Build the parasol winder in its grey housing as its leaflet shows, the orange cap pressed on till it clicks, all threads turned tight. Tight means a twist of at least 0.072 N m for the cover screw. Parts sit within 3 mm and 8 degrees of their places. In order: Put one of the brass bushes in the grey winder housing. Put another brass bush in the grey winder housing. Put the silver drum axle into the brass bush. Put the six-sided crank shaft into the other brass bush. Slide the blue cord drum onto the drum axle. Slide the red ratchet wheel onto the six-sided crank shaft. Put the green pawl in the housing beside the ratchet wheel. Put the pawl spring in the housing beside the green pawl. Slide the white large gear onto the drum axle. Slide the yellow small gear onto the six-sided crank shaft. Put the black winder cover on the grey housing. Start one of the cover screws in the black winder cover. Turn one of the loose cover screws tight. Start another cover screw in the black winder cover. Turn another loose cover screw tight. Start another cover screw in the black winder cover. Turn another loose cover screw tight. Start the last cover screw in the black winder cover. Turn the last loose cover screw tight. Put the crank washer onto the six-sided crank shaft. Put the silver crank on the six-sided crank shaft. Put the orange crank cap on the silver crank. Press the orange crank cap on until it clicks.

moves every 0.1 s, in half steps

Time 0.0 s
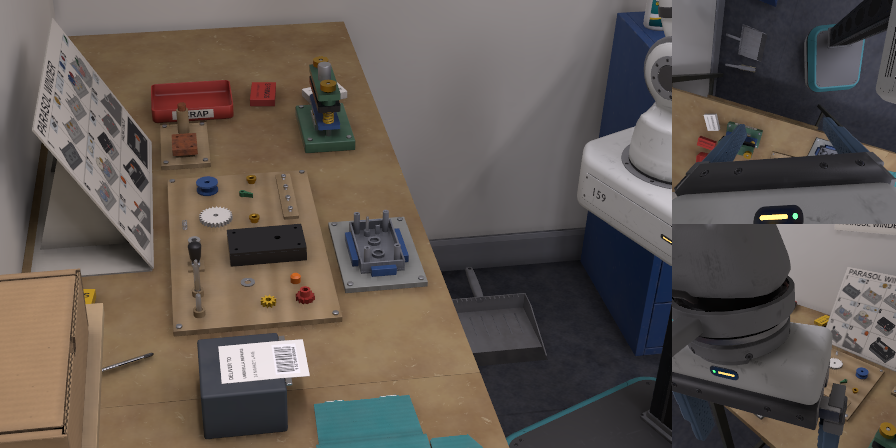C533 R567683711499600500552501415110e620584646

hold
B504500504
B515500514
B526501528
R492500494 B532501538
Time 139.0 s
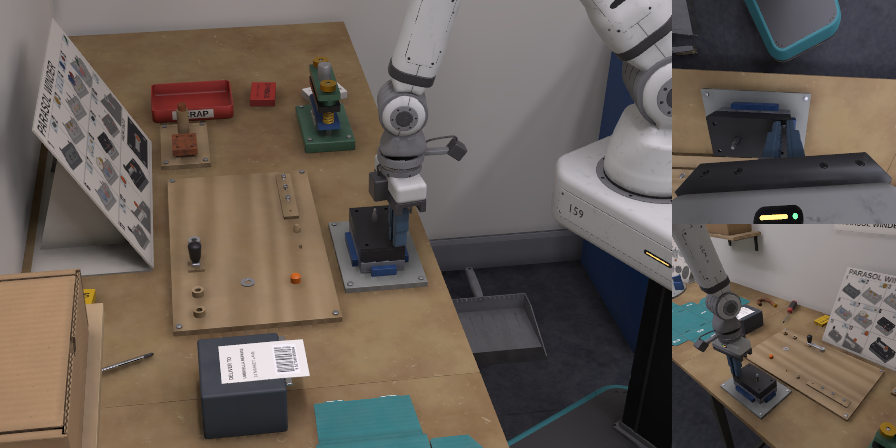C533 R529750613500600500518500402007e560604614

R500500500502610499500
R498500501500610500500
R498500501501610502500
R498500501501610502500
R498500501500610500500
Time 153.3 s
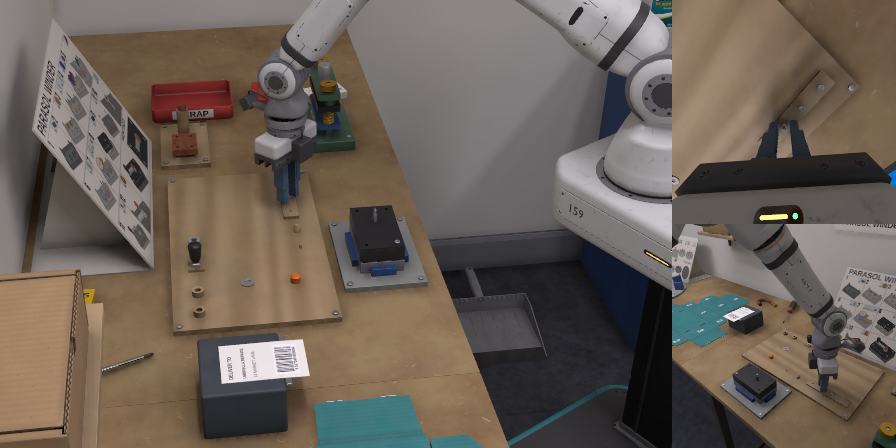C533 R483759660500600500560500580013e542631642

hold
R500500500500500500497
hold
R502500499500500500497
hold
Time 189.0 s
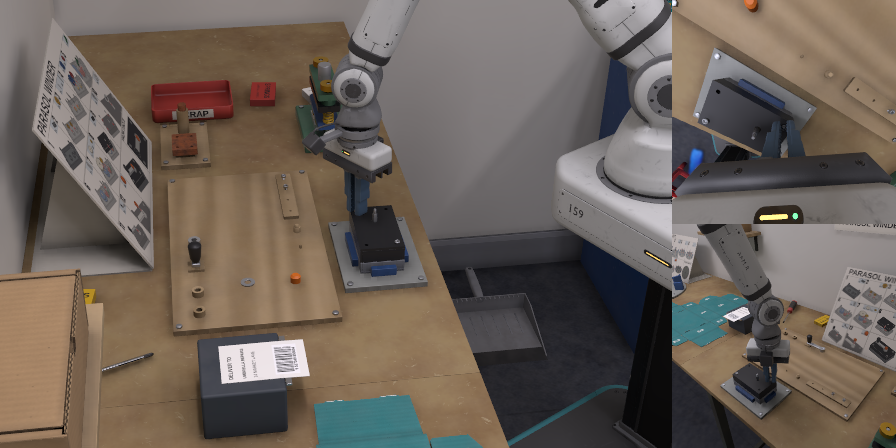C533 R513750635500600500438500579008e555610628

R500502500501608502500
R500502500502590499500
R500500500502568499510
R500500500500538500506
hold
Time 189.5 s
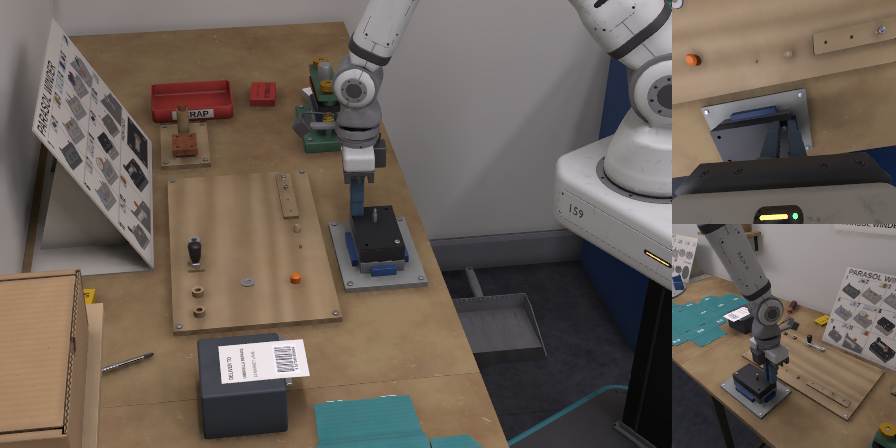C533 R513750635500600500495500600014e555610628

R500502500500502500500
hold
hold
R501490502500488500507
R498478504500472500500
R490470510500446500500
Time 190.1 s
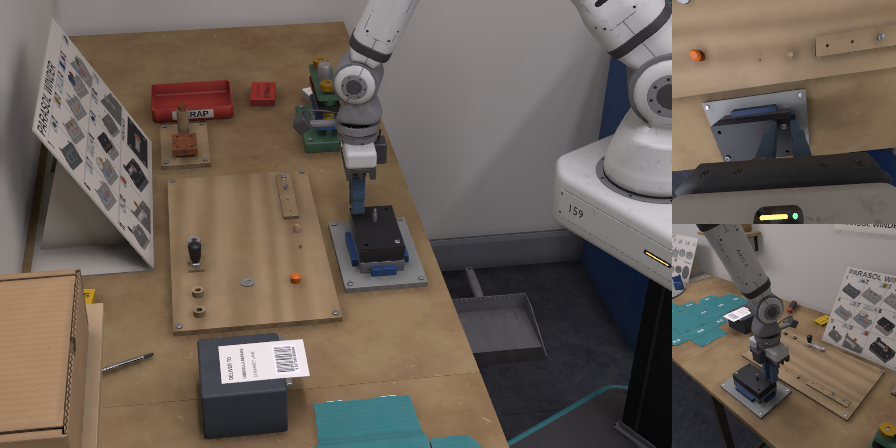C533 R513748636500600500486500599021e557608628

R483470517500420500500
R479478522499406498500
R478484526499400498500
R478490526500398500500
R478494523498398501500
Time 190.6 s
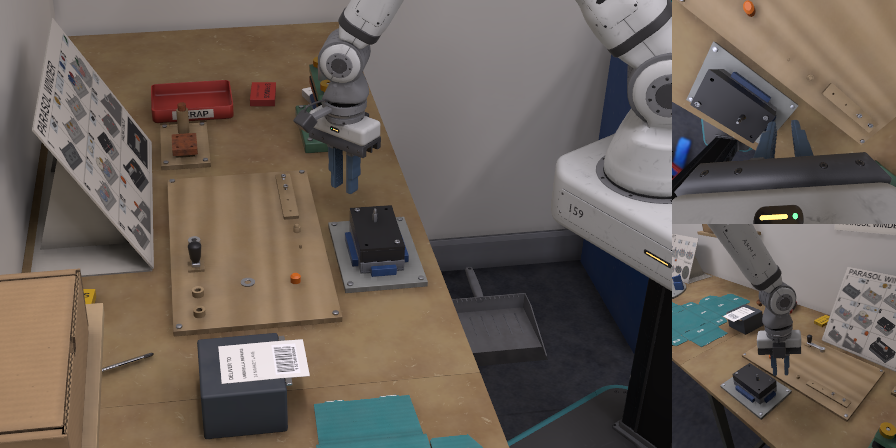C533 R507743642500600500417500555021e558607631

R479496522500400500500
R478496523500400500500
R479498522500398500500
R482498522499398498500
R479500522500398500500
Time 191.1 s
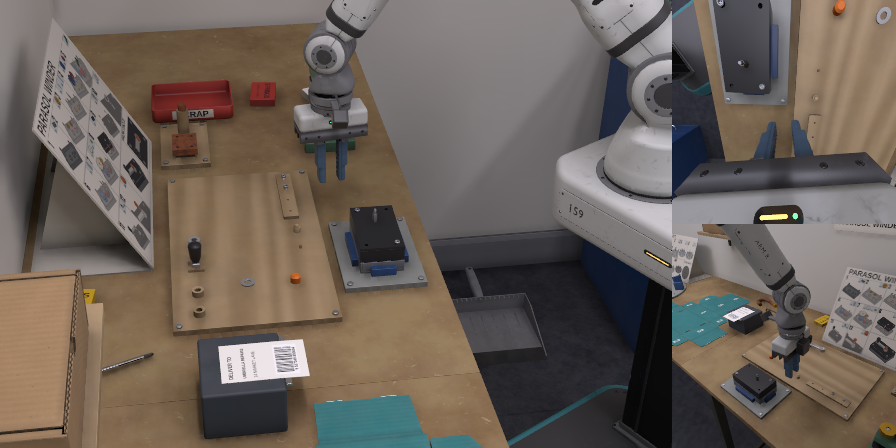C533 R502742648500600500406500465021e556610634

R481500521498398501500
R481500521498398501500
R481500521500398500500
R481502521500398500500
R481502521500400500500
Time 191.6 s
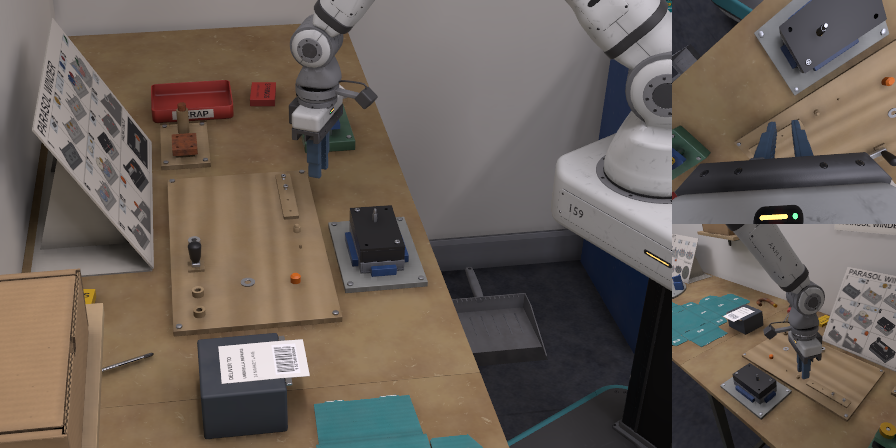C533 R496742653500600500474500403021e554613637

R482502522500400500500
R481504521500398500500
R482506520500398500500
R481504521500398500500
R479504522500398500500
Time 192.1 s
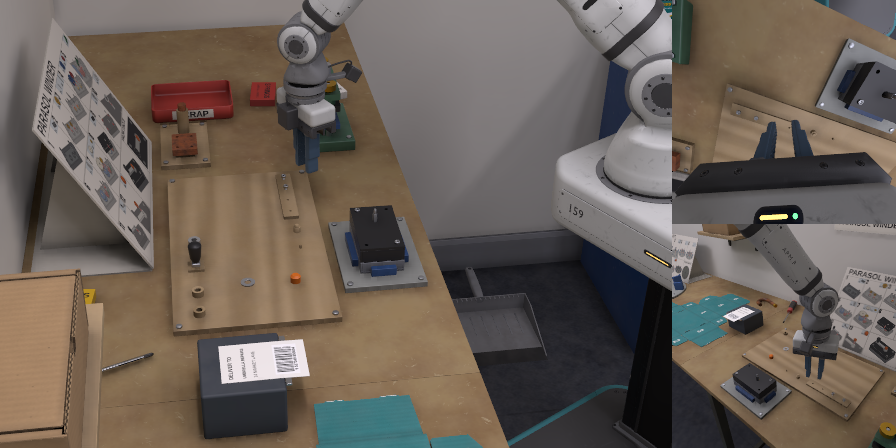C533 R491743659500600500563500423021e551617640

R481508521500398500500
R481510521498400501500
R479510522498400501500
R479514522500398500500
R479518522500398500500
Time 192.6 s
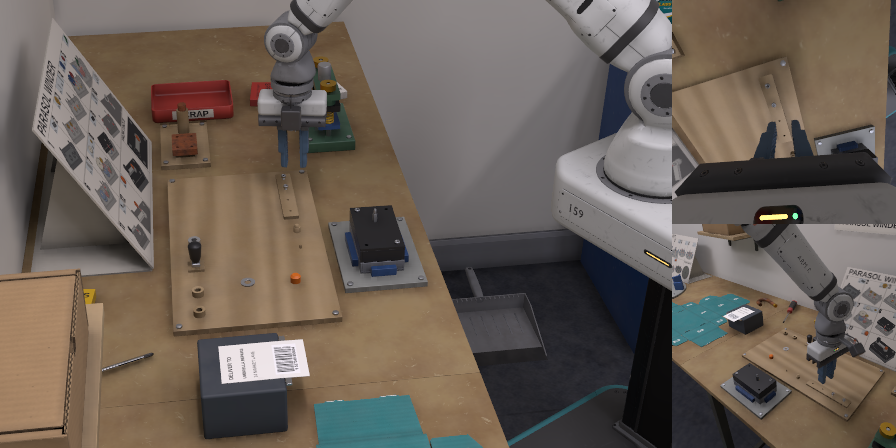C533 R486746665500600500600500506021e548622643

R482522520500406500500
R486524517500416500500
R492522512500432500500
R495520507498450501500
R497516503498466501500
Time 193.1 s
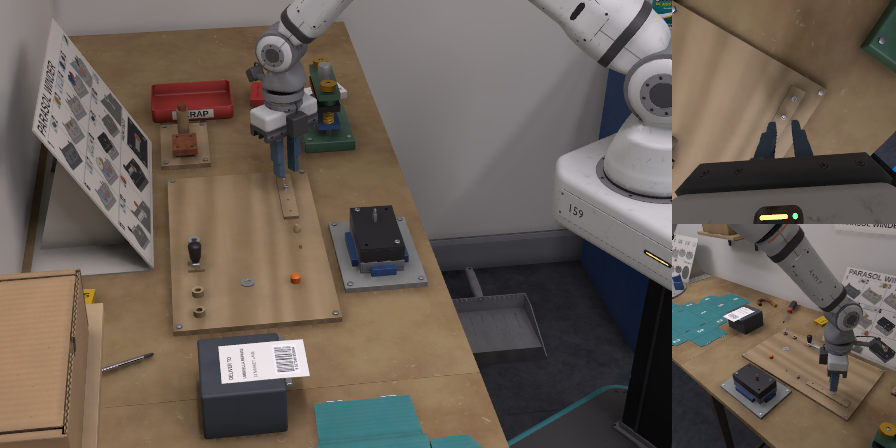C533 R482752669500600500572500569021e544628646

R498512501500478500500
R500508500500488500500
R500506500
hold
hold
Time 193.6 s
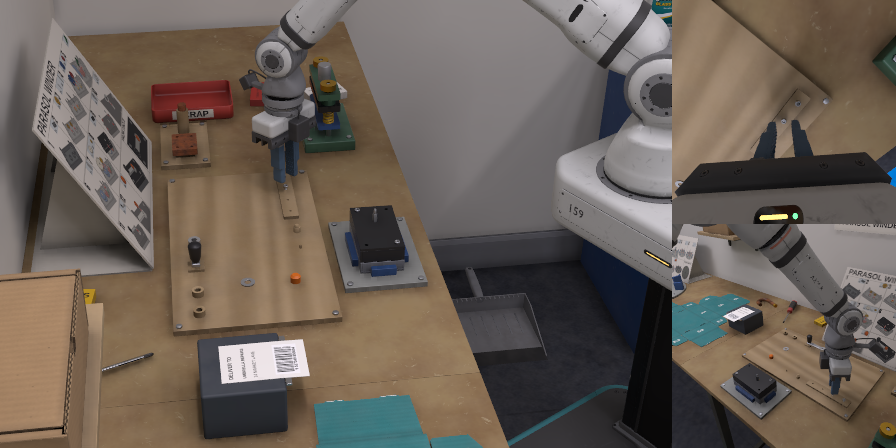C533 R482754669500600500564500577021e543630646

hold
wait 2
R502510499
R502520499
R500522500
R498516501
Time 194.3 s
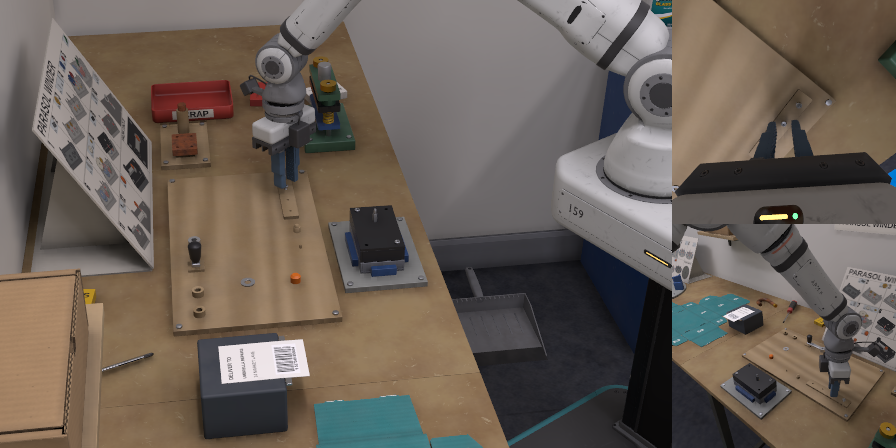C533 R482758669500600500564500577021e542632647

R500510500
R500506500
hold
hold
R500500500500500500496
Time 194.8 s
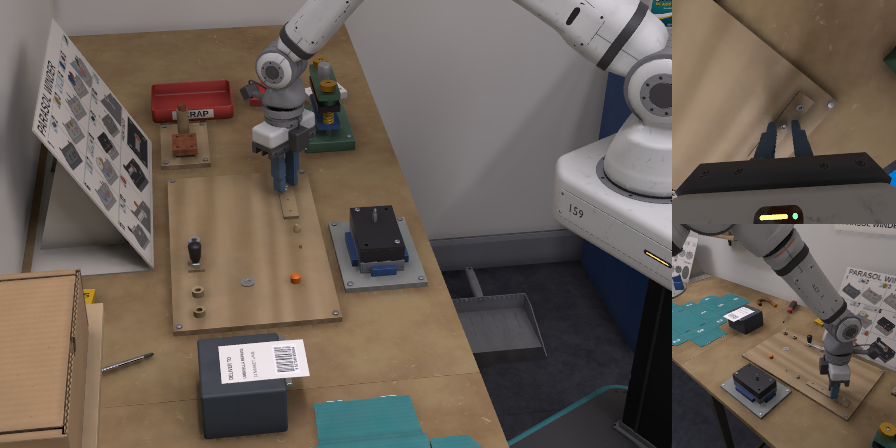C533 R482759669500600500564500577021e542633647

hold
hold
R502498499500500500496
hold
R500500500501500502497
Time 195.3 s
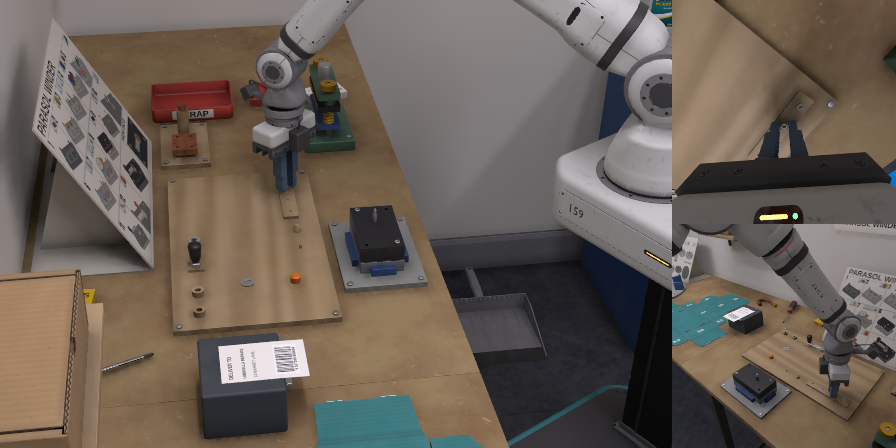C533 R482759669500600500564500577010e542633647

hold
R500500500500500500497
hold
hold
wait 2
R500484500
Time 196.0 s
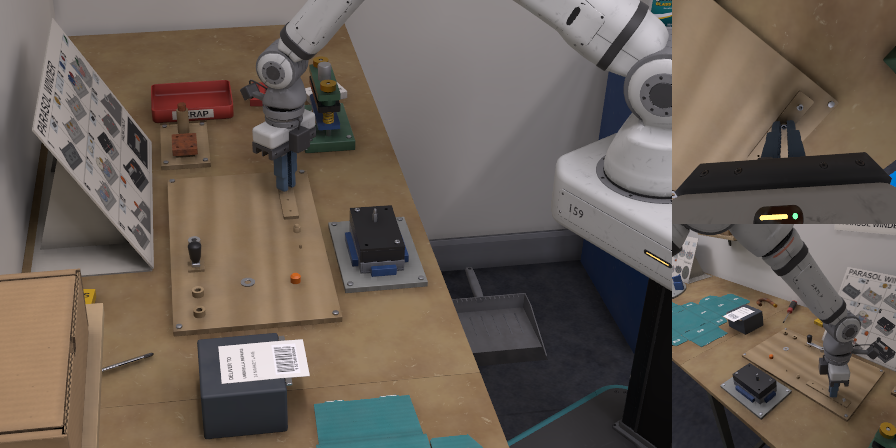C533 R482759669500600500564500577008e542633647

R502464499
R508444488
R517432473
R529436450
R539448431
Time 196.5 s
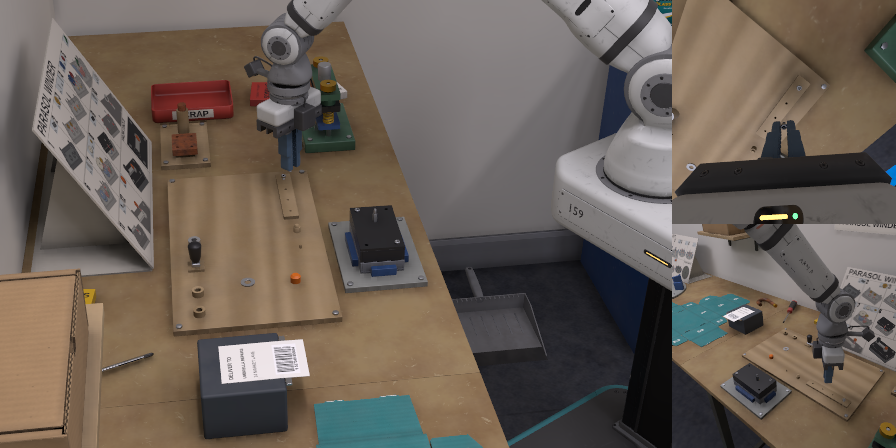C533 R486745663499600500564500577008e548621642

R546464421
R549474418
R551484414
R553488413
R553492413
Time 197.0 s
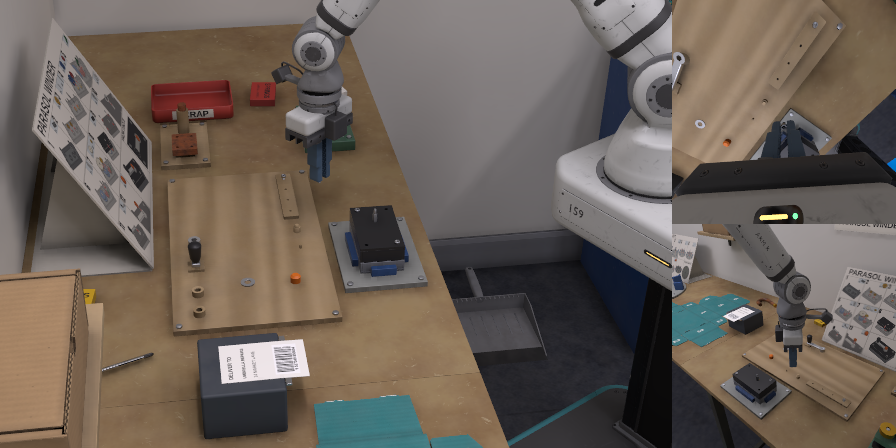C533 R499739640499600500564500577008e557608629

R551494414
R551500414
R550504415
R544510425
R538518436
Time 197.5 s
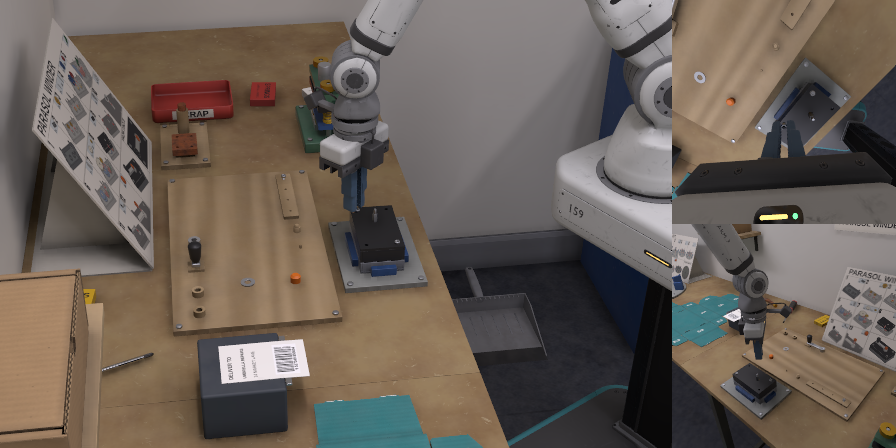C533 R513739618499600500564500577008e562602617

R527524454
R517526470
R510524487
R503518495
R499512498
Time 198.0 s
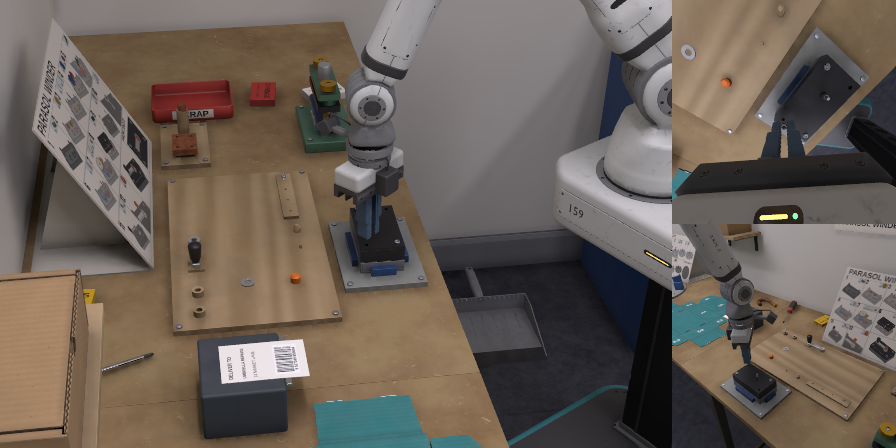C533 R517745611500600500564500577008e560604613

R500506500
hold
hold
R500500500
hold
hold
R500500500
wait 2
R500502500
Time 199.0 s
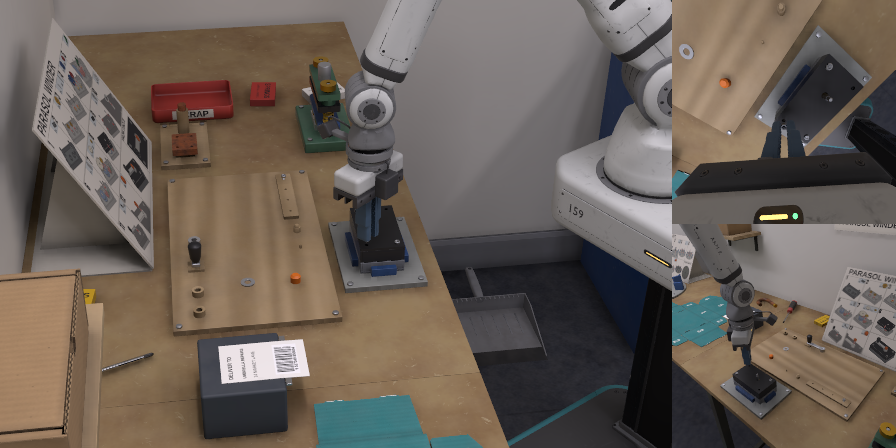C533 R517746611500600500564500577008e559605613

R498502501
R498506501
R500508500
R500512500
R500512500
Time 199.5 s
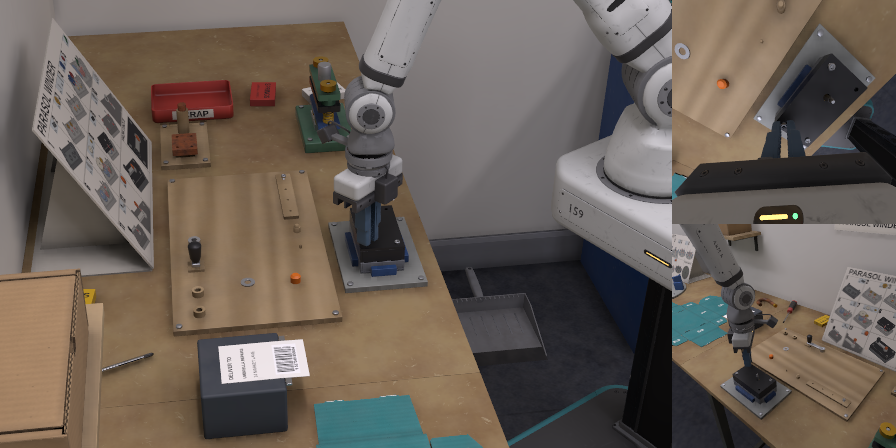C533 R517749611500600500564500577008e558606613

R500510500
R500506500
hold
hold
hold
R500502500500534500500
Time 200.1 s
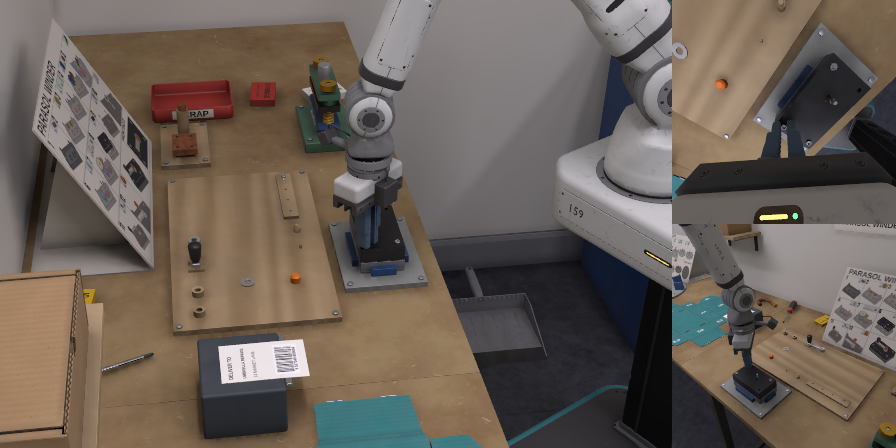C533 R517750611500600500564500577008e557607613

R500502500502568499500
R500502500502590499500
R500502500500602500500
R500502500501608502500
R500502500501608502500
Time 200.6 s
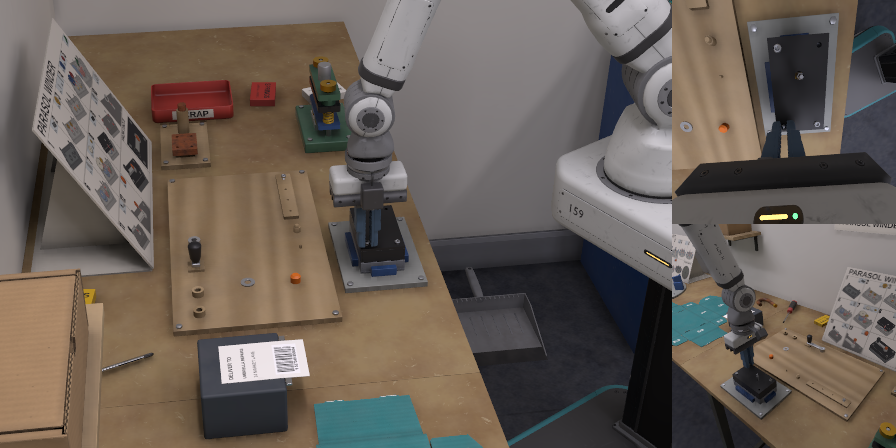C533 R517750611500600500600500506008e556607613

R500502500500608500500
R500502500500608500500
R500502500502608499500
R500502500502608499500
R500502500500608500500
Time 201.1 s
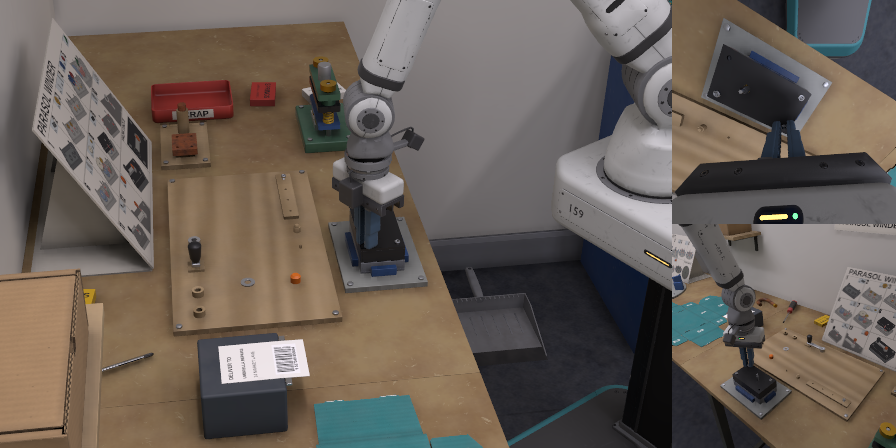C533 R517750611500600500559500419008e556607613

R500502500500608500500
R500502500500608500500
R500502500500608500500
R500502500500608500500
R500502500500608500500
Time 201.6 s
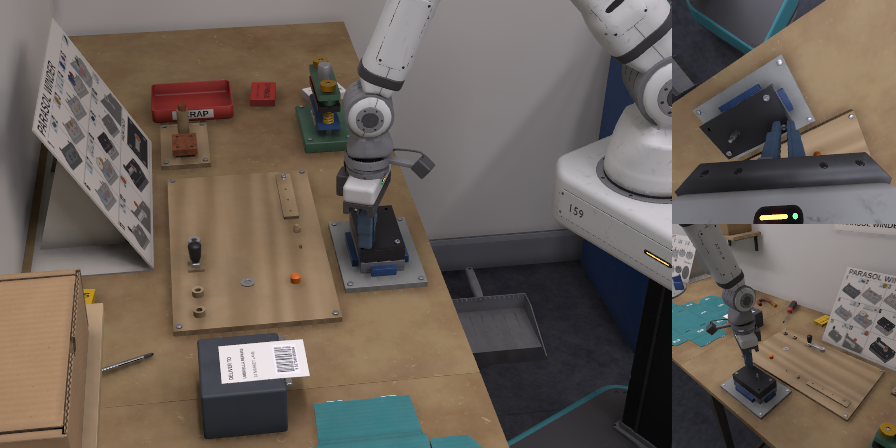C533 R517750611500600500463500407008e556607613

R500502500501608502500
R500502500503608500500
R500502500500608500500
R500502500500608500500
R500502500500608500500
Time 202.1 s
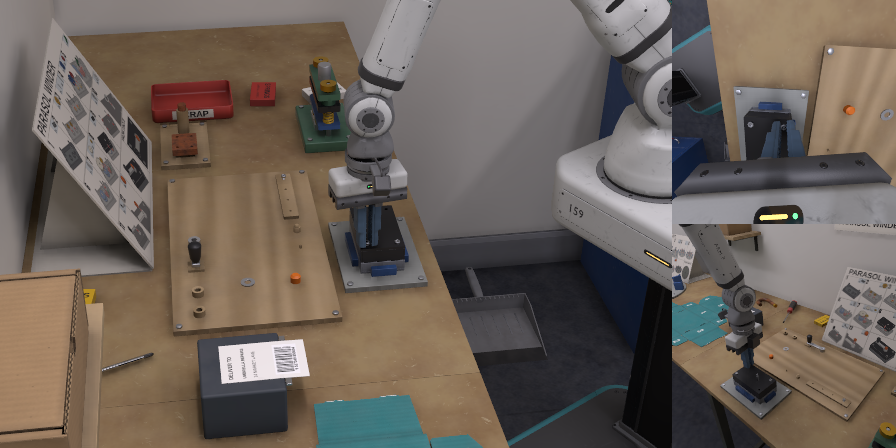C533 R517750611500600500402500481008e556607613

R500502500500606500500
R500502500501606502500
R500502500501608502500
R500502500500608500500
R500502500500604500500
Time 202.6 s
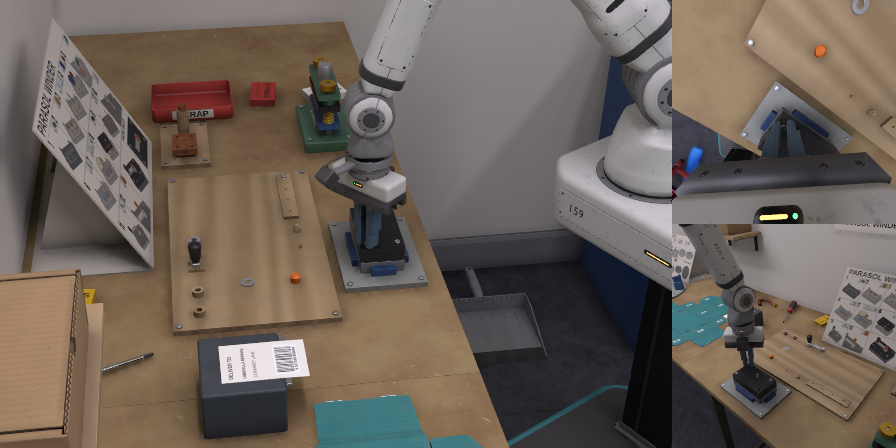C533 R517750611500600500431500572008e556607613

R500502500500588500500
R500502500500566500505
R500500500502536499500
hold
hold
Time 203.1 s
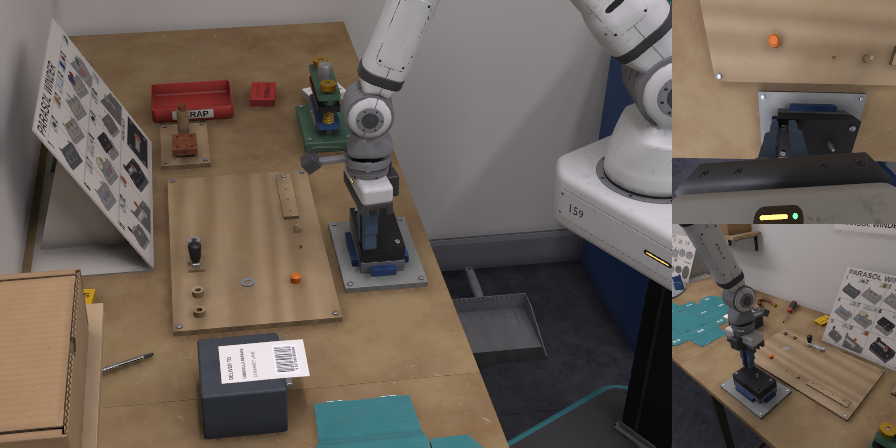C533 R517750611501600500474500597013e556608613

R500500500
hold
hold
R500500500498466501500
R500498500498430501500
R500498500500408500500
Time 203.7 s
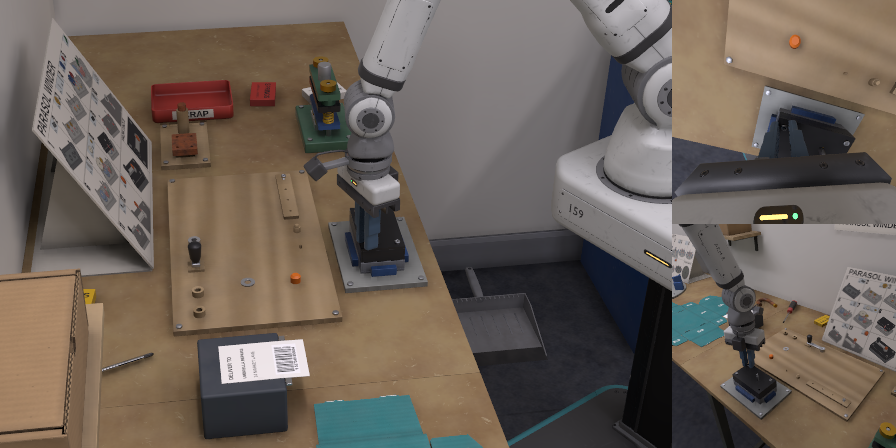C533 R517750611500600500443500582013e556607613

R500498500500396500500
R500500500500392500500
R500500500500390500500
R500500500499390498500
R500500500499390498500
